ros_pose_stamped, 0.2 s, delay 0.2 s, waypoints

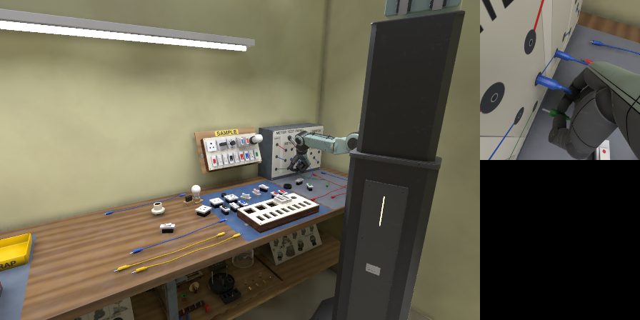R 318 581 50, -17 47 -86, 89 -31 -34, 0, tips 23 43 129, 25 67 131, 8 54 78, -14 51 69. Base. Camera -1118 -121 551, 76 59 -26, 62 -79 0
pose: {position: {x: 0.3176, y: 0.5815, z: 0.0496}, orientation: {x: -0.806, y: -0.531, z: -0.062, w: 0.253}}
gripper: {position: 0.0000}
thumb: {thumb_x: 0.0227, thumb_y: 0.0427, thumb_z: 0.1287}
index: {index_x: 0.0248, index_y: 0.0675, index_z: 0.1307}
middle: {middle_x: 0.0081, middle_y: 0.0537, middle_z: 0.0778}
ring: {ring_x: -0.0138, ring_y: 0.0510, ring_z: 0.0690}
base: {forward: 0.0000, left: 0.0000, turn_left: 0.000}

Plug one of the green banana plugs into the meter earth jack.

pose: {position: {x: 0.3208, y: 0.5937, z: 0.0493}, orientation: {x: -0.808, y: -0.531, z: -0.058, w: 0.249}}
gripper: {position: 0.0011}
thumb: {thumb_x: 0.0227, thumb_y: 0.0460, thumb_z: 0.1274}
index: {index_x: 0.0255, index_y: 0.0634, index_z: 0.1285}
middle: {middle_x: 0.0081, middle_y: 0.0538, middle_z: 0.0781}
ring: {ring_x: -0.0138, ring_y: 0.0513, ring_z: 0.0689}
base: {forward: 0.0001, left: 0.0000, turn_left: 0.001}
